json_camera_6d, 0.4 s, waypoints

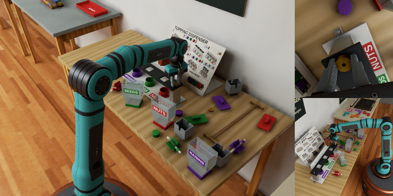R 152 -78 1432, 3 77 63, -91 28 -29, 25. Base. Camera 1000, -4 -77 -64
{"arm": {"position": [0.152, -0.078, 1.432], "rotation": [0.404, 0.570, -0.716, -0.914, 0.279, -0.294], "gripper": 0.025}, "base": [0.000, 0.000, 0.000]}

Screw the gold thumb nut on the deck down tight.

{"arm": {"position": [0.152, -0.080, 1.432], "rotation": [-0.561, 0.542, -0.626, -0.827, -0.332, 0.454], "gripper": 0.000}, "base": [0.000, 0.000, -0.001]}
